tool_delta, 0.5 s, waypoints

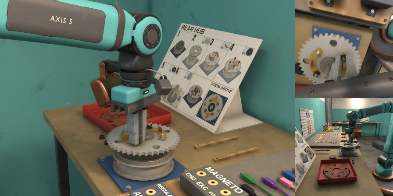R -21 335 726, 0 100 0, -61 0 -79, 12. Base. Camera 438, 0 32 95, 100 0 0

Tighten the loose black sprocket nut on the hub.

R500500500500499391488 B500500500
